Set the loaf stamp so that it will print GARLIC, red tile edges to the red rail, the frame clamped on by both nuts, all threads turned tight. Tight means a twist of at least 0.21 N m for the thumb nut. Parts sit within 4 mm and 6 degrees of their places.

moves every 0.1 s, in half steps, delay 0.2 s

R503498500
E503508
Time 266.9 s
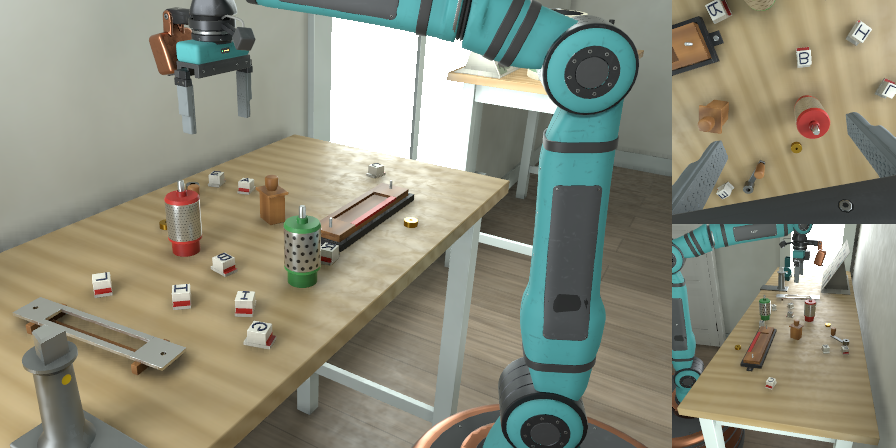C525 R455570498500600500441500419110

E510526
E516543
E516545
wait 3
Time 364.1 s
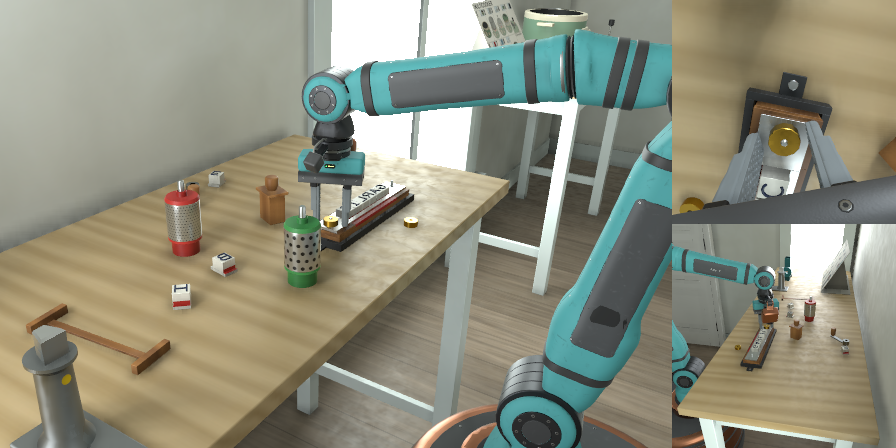C525 R501619511500600500401500514040

R576446529521454522500
R608466540528434522500
R625482544532424517506
R627498545535420509500
R625508546536420501500
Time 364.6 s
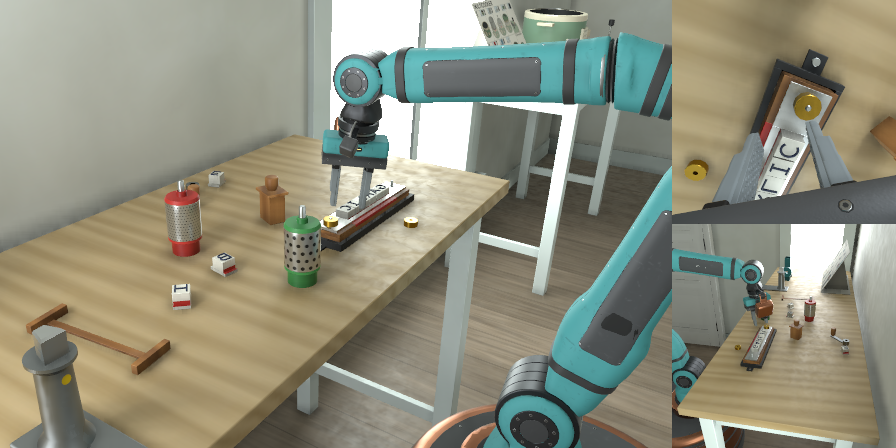C525 R514610516487599510402488486040

R617520546537428498500
R604530543533440496500
R573540534525456497500
R538546526515474496500
R513538516507486498500
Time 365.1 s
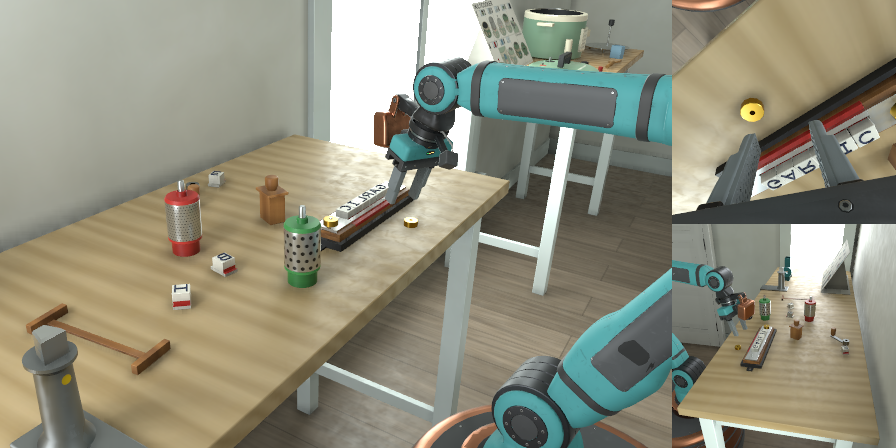C525 R538613525476594523423496437046

R502524510
hold
hold
hold
hold
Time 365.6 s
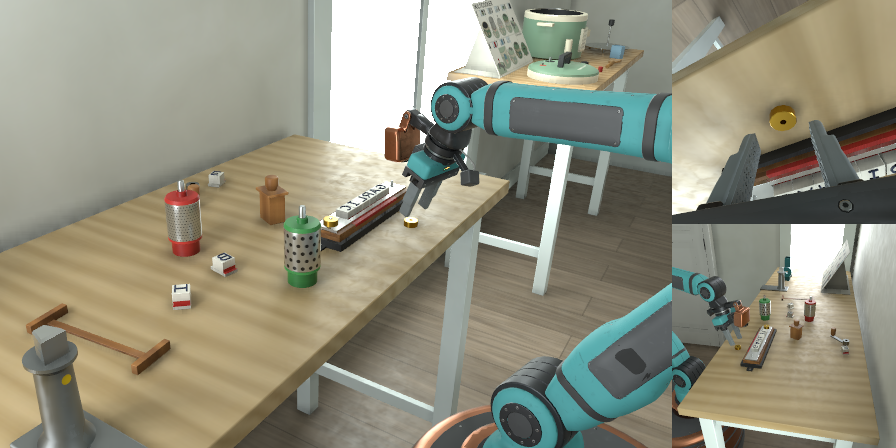C525 R541619528475593525429500430046

hold
R499500501
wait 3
R500500500
R497512503500502500500
R493524504
R490532507
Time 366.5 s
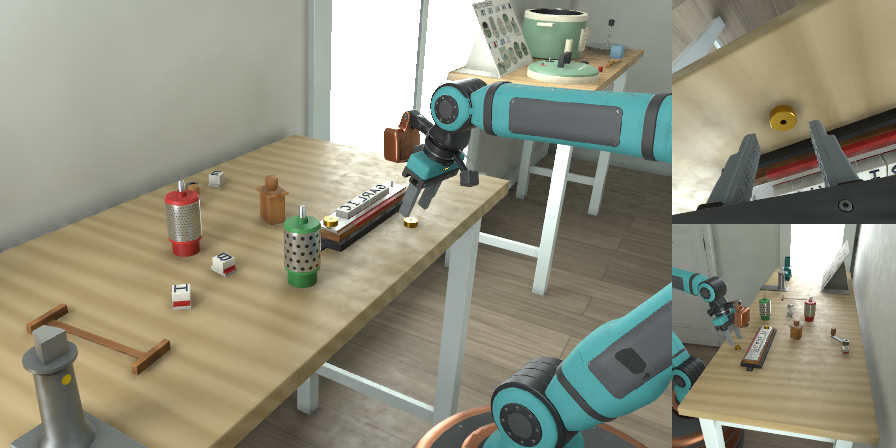C525 R540619528475593525428500430046

R492532509
R493526507
R496518504
R497508503
hold
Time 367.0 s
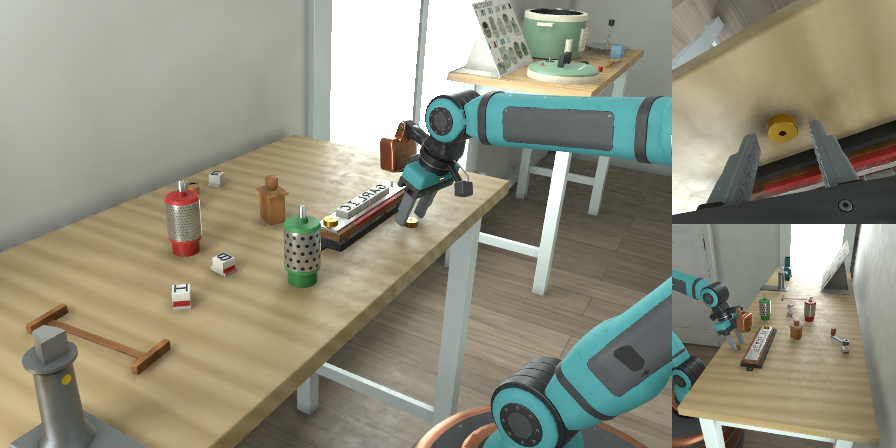C525 R539625530475593526428500431046

hold
R500500500500500500474
hold
hold
hold
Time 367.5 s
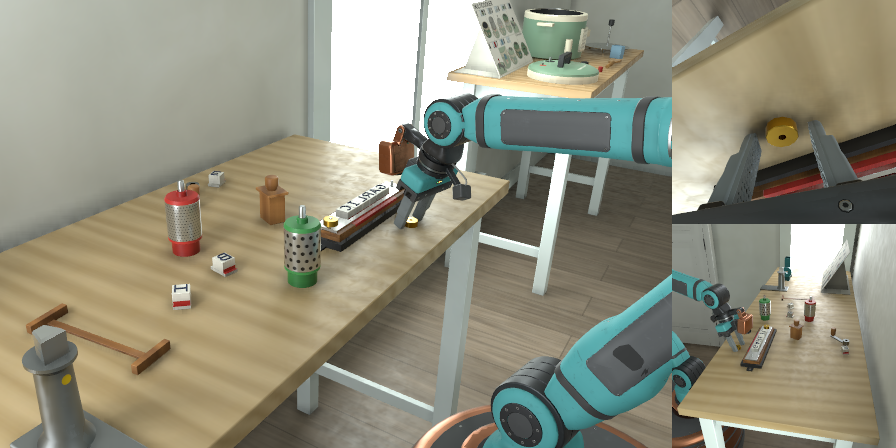C525 R538626530475593526428500431027

R501494501
R500470503500498500493
R497442514501494499500
R491422544501486499500
R481418579501478499500
R473432610500472500500
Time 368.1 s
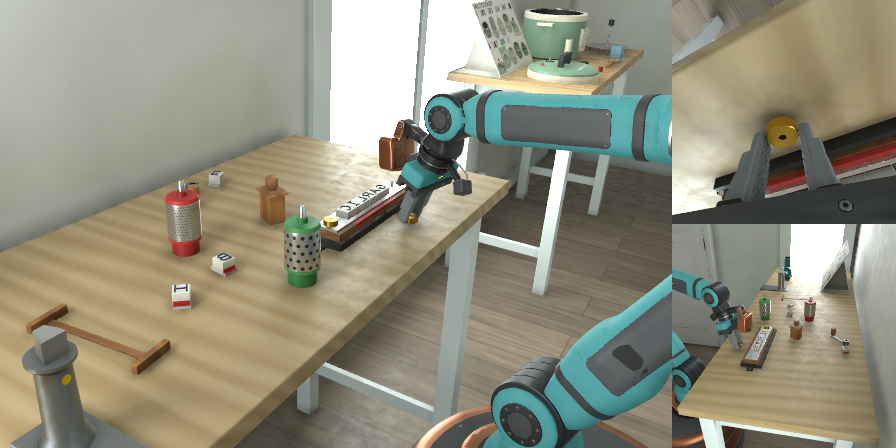C525 R538620531475593526429500429027

R470450625500470500500
R474474621500474500500
R477494605500478500500
R484514572501486502500
R492526539501492502500
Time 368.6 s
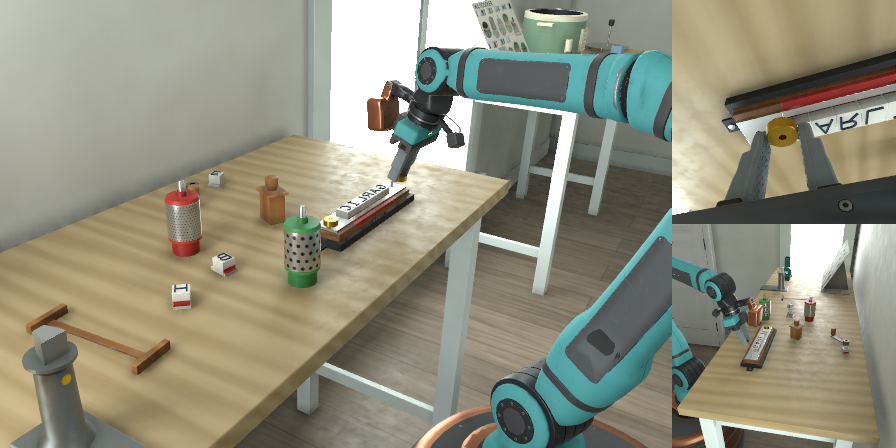C525 R533609553471594520444500417027

R500522514
R501512502
hold
hold
hold
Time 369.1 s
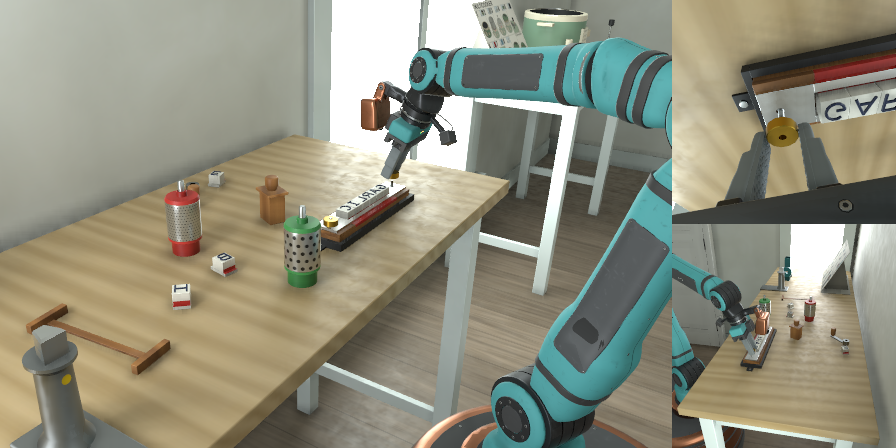C525 R531613561469593519448500415027

hold
R502498499
hold
R503498498
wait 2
R503500498
R502504496
R502508496
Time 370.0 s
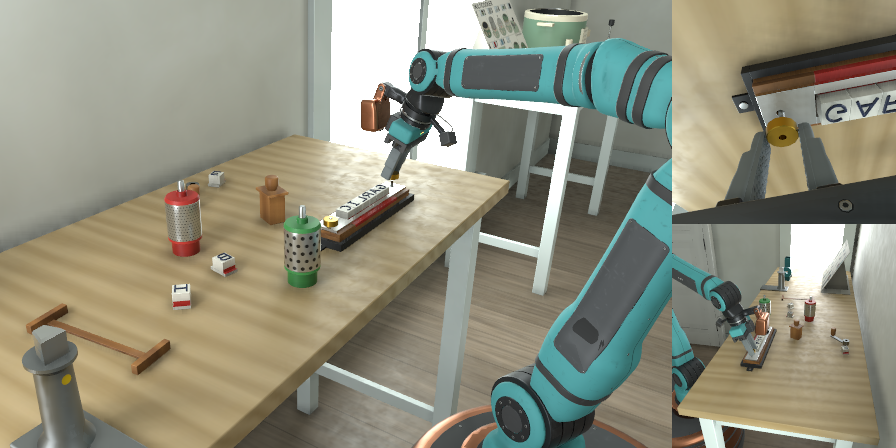C525 R531613561469593519448500415027

R502510496
R501510497499500498500
R502510499
R502512499
R502510499
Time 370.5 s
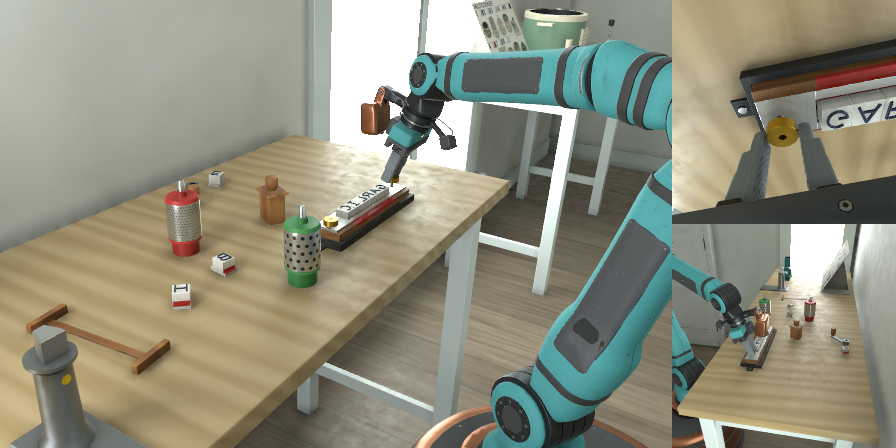C525 R531615560469593518448500415027

R502506499
hold
hold
hold
R502498499500500500510
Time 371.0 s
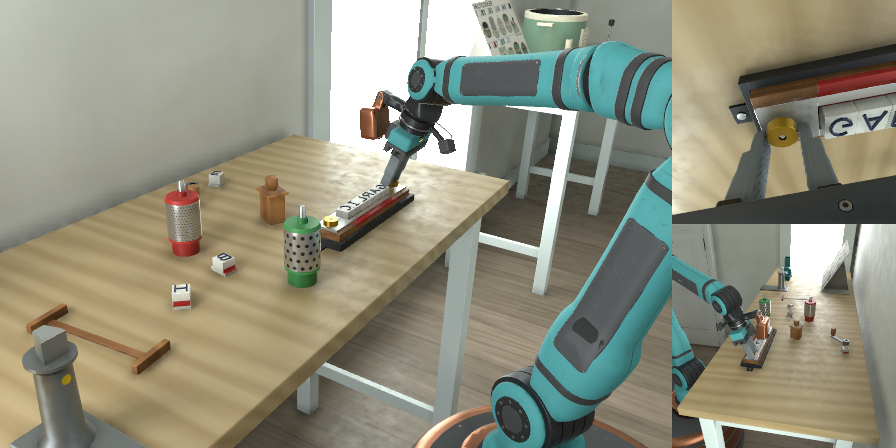C525 R531617560470594518448500415027

R502498499500500500508
hold
hold
R502500496497494495500
R502500496492486484500
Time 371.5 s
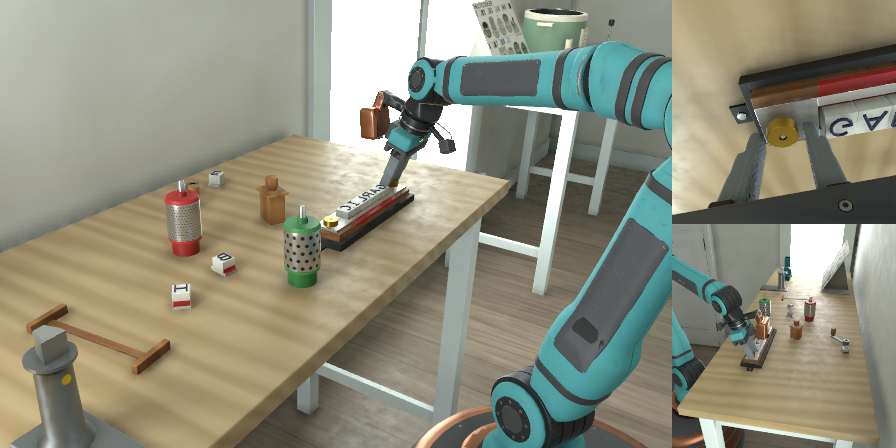C525 R531617560470594518448500415035

R504500495488470472500
R504500495486452464500
R509500495488428459500
R509500496491404458500
R510500497495386464500
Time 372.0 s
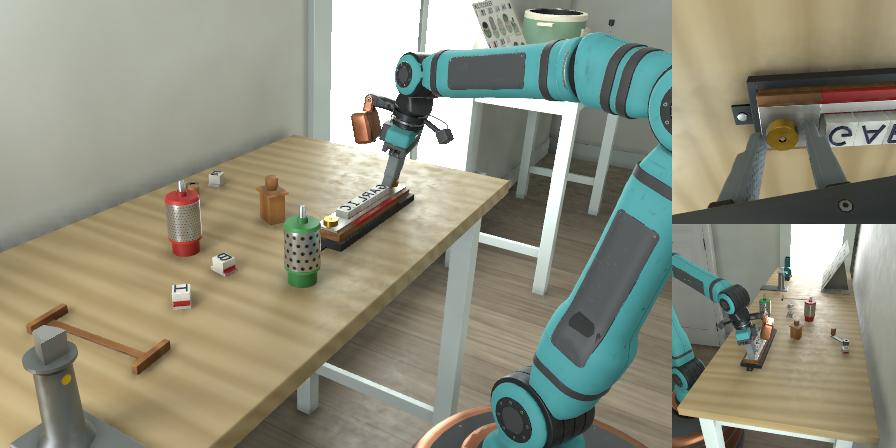C525 R532618560485599506471501404035

R506498497501378478500
R504498496500376490500
R503496496501376496500
R503498499501374498500
R500498500500374500500
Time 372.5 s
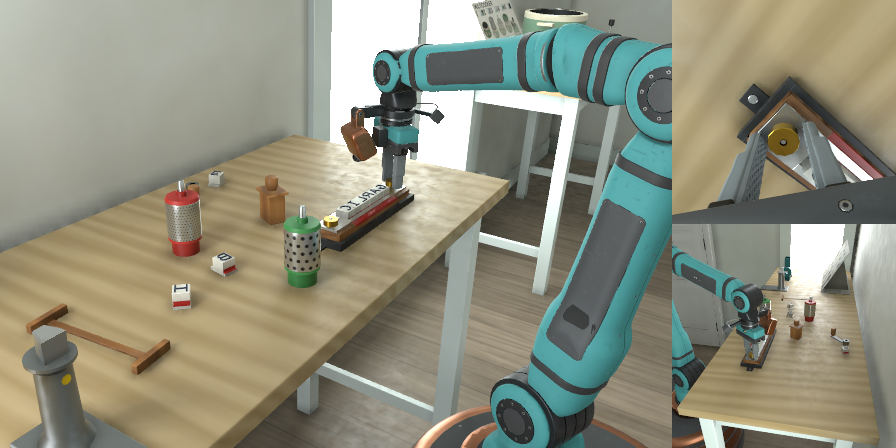C525 R533618559500600500553500415035

R500498500500374500500
R502498499500374500500
R502498499500374500500
R501498498499374498500
R500498498500422498500
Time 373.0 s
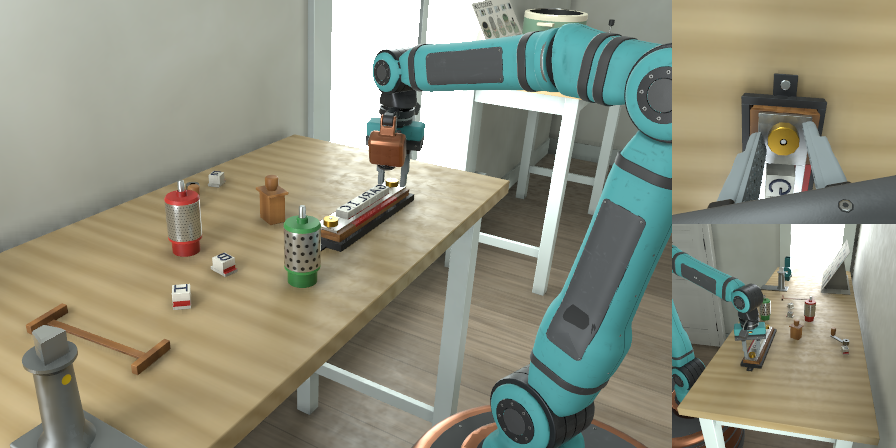C525 R533618559499600500600501491035

R500498498500504500500
R502498499500582500480
R502498498500626500500
R502498498500640500500
R502498500500644500500
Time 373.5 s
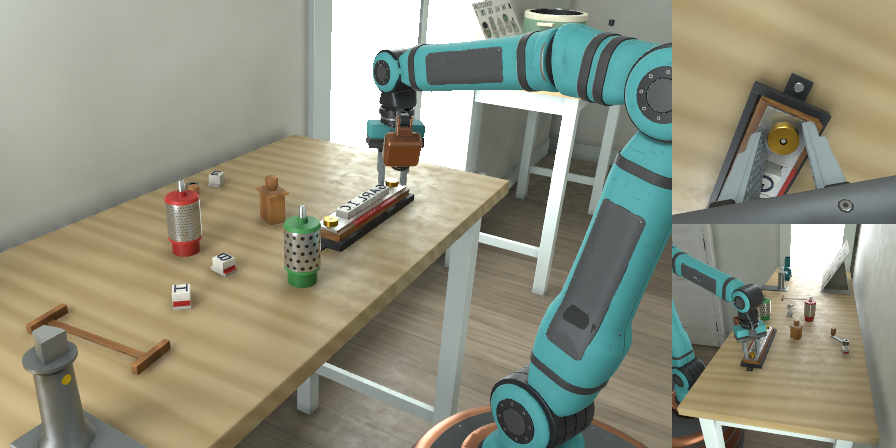C525 R533618559500600500599500487026

R502498499501644502500
R502498499501644502500
R503498500501644501500
R503498500500644500500
R503500499500644500500
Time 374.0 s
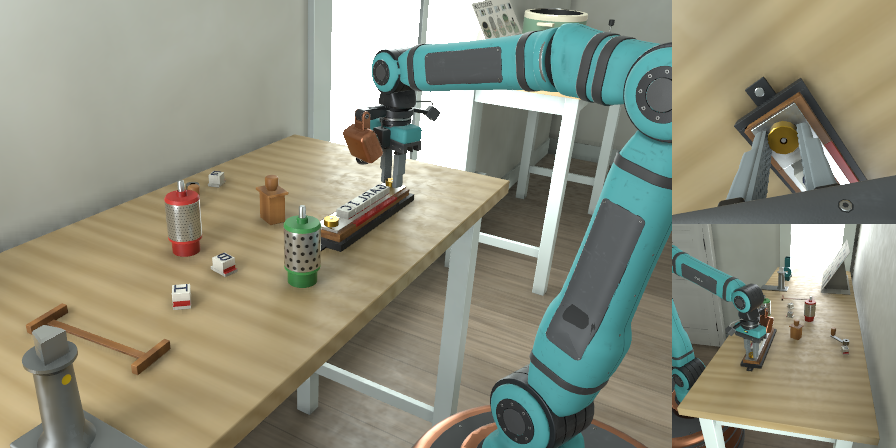C525 R533618559500600500540500408025

R504498499500644500500
R504498498500644500500
R503498497500644500500
R503500497500644500500
R505500496500644500500
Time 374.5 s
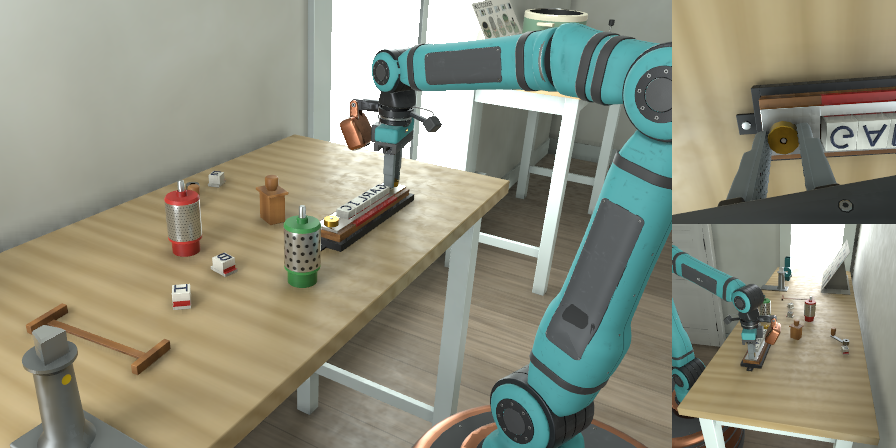C525 R533618560500600500441500419025

R504500496500644500500
R503500495500642500500
R501500496500642500500
R502500496500644500500
R502500496500644500500
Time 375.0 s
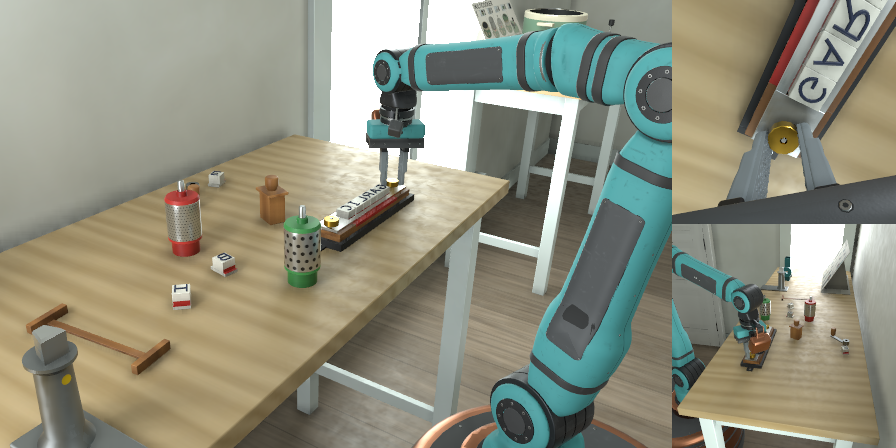C525 R533618560499600500400499509025

R501500496500644500500
R501500497500644500500
R500498497498644501500
R500498497499644502500
R501498498499642502500
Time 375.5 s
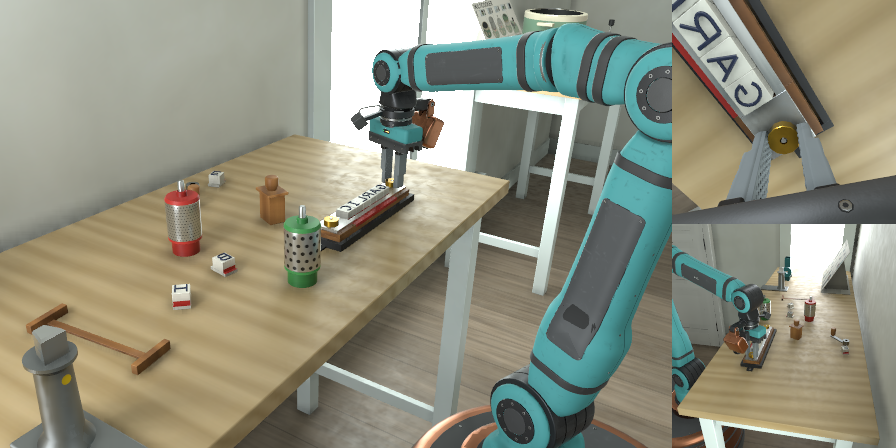C525 R533618559500600500458500591025

R500498498500642502500
R500498498500642502500
hold
R502498499500506500500
R502498499500424500510
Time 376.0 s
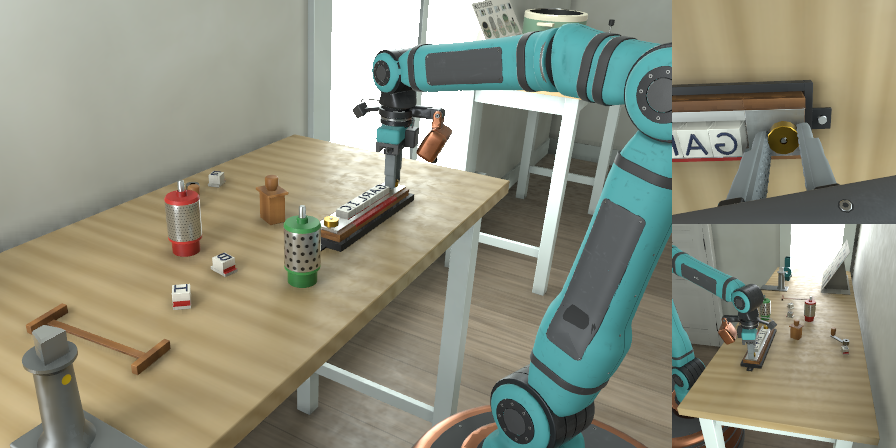C525 R533618559500600500546500589025

R502498499500376500500
R502498499500360500500
R500498498500356500500
R500498498500356500500
R500498498502356500500
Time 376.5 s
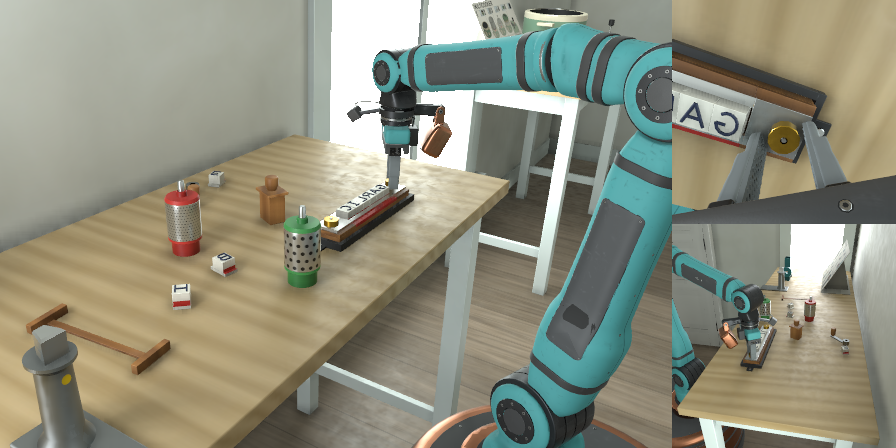C525 R533618559500600500480500598035

R501498498502358501500
R501498498502358501500
R501498499500358500500
R502498499500356500500
R502498499500356500500
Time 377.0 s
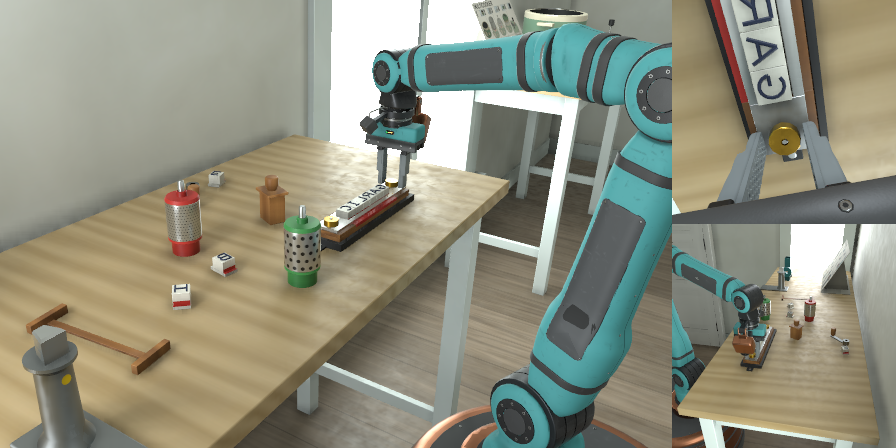C525 R533618559500600500406500533035

R502498498500356500500
R502498498500358500500
R502498499500358500500
R501498498500358500500
R501498498500356500500
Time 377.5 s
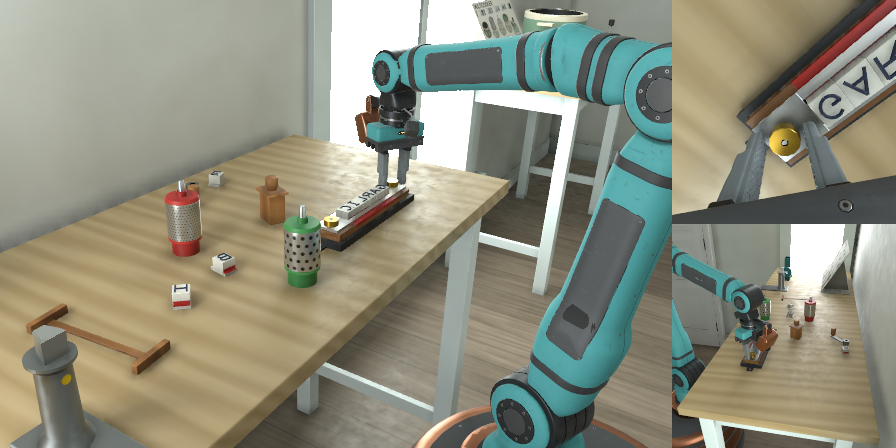C525 R533618559500600500423500436035

R502498499500356500500
R502498499500356500500
R502498500500358500500
R500498498500358500500
R500498498500358500500
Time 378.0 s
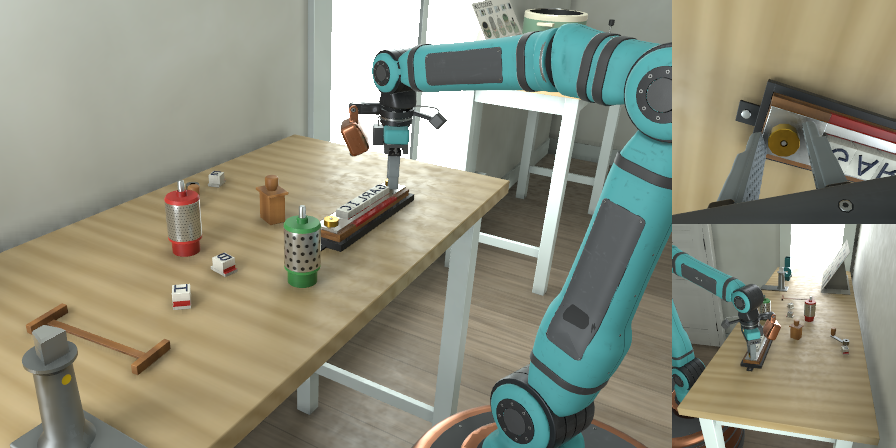C525 R533618559500600500517500401035

R501498498500356500500
R501498498500356500500
R501498499500356500500
R502498499500358500500
R502498499500358500500
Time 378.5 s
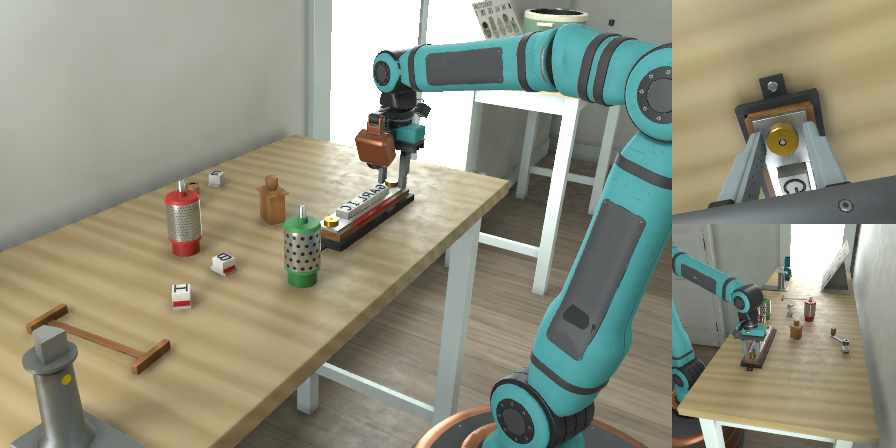C525 R533618559500600500593500464035

R502498500500382498500
R500498500500426498500
hold
R501498498
R503498499500498500500
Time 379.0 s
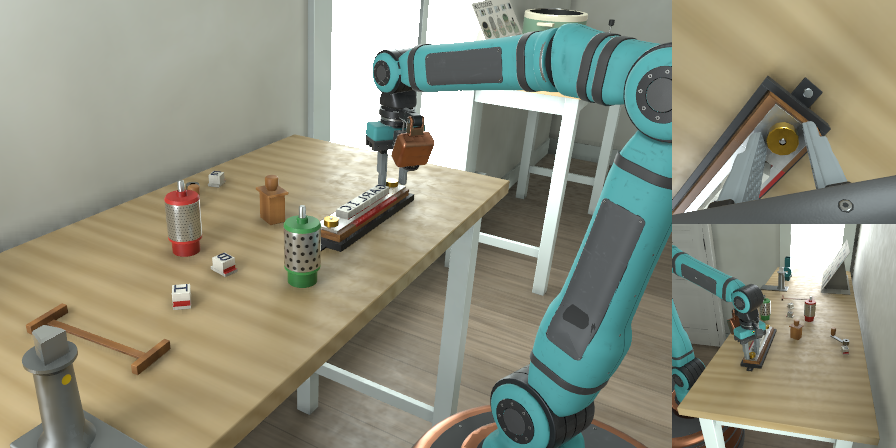C525 R533618559500600500593500536035

hold
R501498498
R501498498502508501480
R501498498502546501500
R501498498500590500500
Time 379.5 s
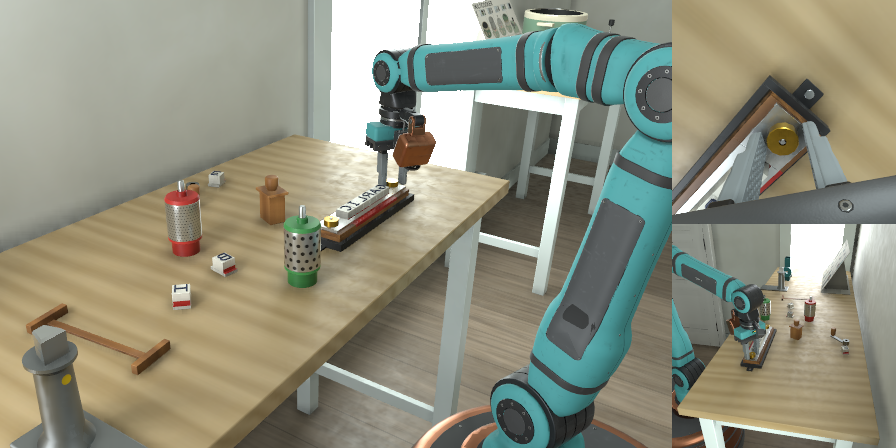C525 R533618559500600500593500536028

R503498499499626502500
R502498498500640502500
R502498498500642502500
R501498498500642500500
R502498499500642500500
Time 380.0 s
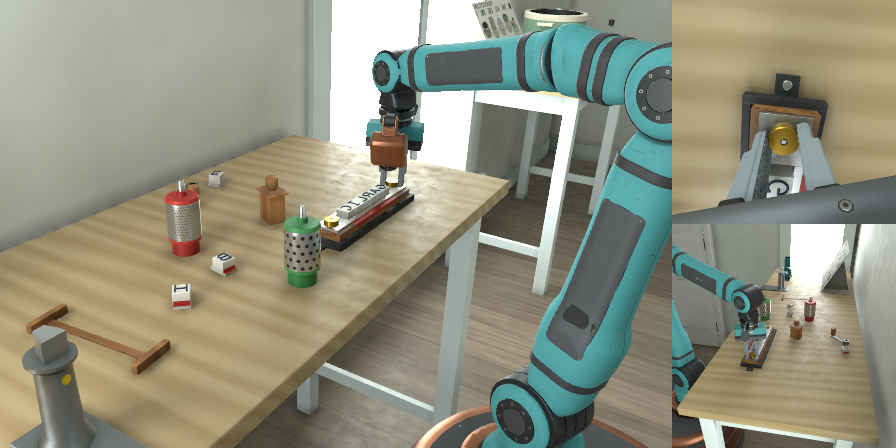C525 R533618559500600500590500457025

R502498499501644502500
R501498498502644501500
R503498499501644503500
R503498499501644503500
R502498498500644502500
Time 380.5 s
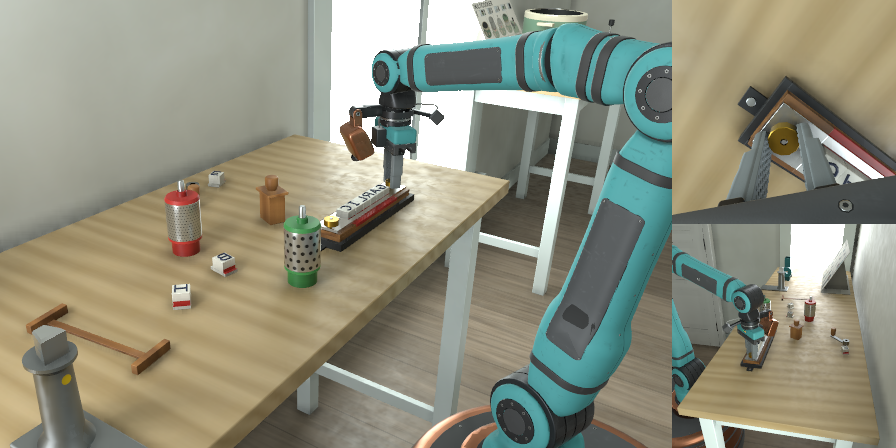C525 R533618559500600500510500400025

R502498498500644500500
R501498497500642500500
R503498498500642500500
R503498497500642500500
R502498497500644500500
